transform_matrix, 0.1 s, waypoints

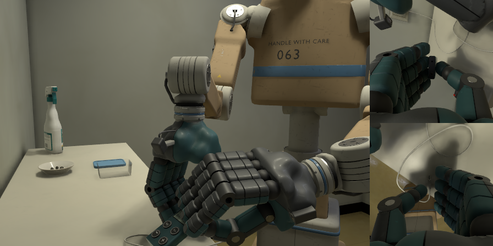R 608 -166 43, 2 0 -100, -10 -100 0, 14, tips 0 -22 180, 43 18 184, 14 18 184, -14 18 184, -43 18 184. L 731 -93 95, 48 -83 -28, -36 10 -93, 8, tips 0 21 180, 43 -13 184, 14 -13 184, -14 -13 184, -43 -13 184. Camera 1162 86 302, -90 -42 -14, -42 91 0
right matrix: 0.995 -0.099 0.022 0.608 -0.099 -0.995 0.000 -0.166 0.021 -0.002 -1.000 0.043; gripper: 0.014; thumb: 0.000 -0.022 0.180; index: 0.043 0.018 0.184; middle: 0.014 0.018 0.184; ring: -0.014 0.018 0.184; little: -0.043 0.018 0.184
left matrix: -0.799 -0.362 0.480 0.731 -0.545 0.101 -0.832 -0.093 0.253 -0.927 -0.278 0.095; gripper: 0.008; thumb: 0.000 0.021 0.180; index: 0.043 -0.013 0.184; middle: 0.014 -0.013 0.184; ring: -0.014 -0.013 0.184; little: -0.043 -0.013 0.184

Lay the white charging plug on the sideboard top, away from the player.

right matrix: 0.995 -0.100 0.021 0.609 -0.100 -0.995 0.004 -0.168 0.020 -0.006 -1.000 0.033; gripper: 0.004; thumb: 0.000 -0.017 0.180; index: 0.043 0.012 0.184; middle: 0.014 0.012 0.184; ring: -0.014 0.012 0.184; little: -0.043 0.012 0.184
left matrix: -0.796 -0.374 0.476 0.730 -0.542 0.093 -0.835 -0.093 0.268 -0.923 -0.277 0.095; gripper: 0.000; thumb: 0.000 0.008 0.175; index: 0.043 -0.006 0.181; middle: 0.014 -0.008 0.181; ring: -0.014 -0.008 0.181; little: -0.043 -0.006 0.181
